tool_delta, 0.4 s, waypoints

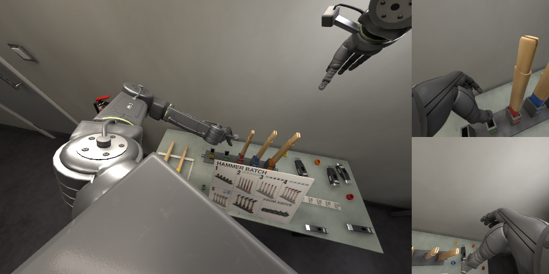R 318 206 333, 0 100 0, 63 0 78, 81, tips 13 -10 103, 18 89 104, 3 90 105, -11 90 102, -24 88 86. L 131 592 388, 42 90 -11, -16 -4 -99, 27, tips 12 -12 104, 13 -66 105, 5 -37 60, -8 -34 52, -18 -34 47. Base. Head 39 55. Camera 833, 0 82 57, 100 0 0

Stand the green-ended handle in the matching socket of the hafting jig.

R500500500 L363491444502479449501t500500500i500501500m500501502r500500503l500500502 B500500500
